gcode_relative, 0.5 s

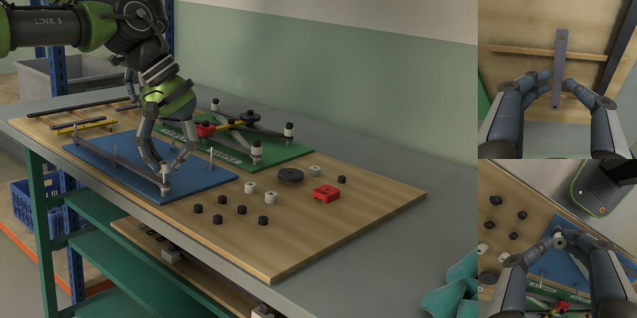R 347 -277 84, -3 4 -100, -61 79 5, 10, tips 0 -13 145, 12 14 146, -12 15 146. L 609 205 45, 0 0 -100, 0 100 0, 21, tips 0 20 146, 12 -18 146, -12 -18 147. Base. Camera -155 -964 429, 65 66 -37, 72 -69 4

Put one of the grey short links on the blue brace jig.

T1 G91 G1 X-1.0 Y-0.2 Z-3.3 A0.0 B0.0 C0.0 S0.0
T2 G91 G1 X0.3 Y0.4 Z-10.1 A0.0 B0.0 C0.0 S20.7
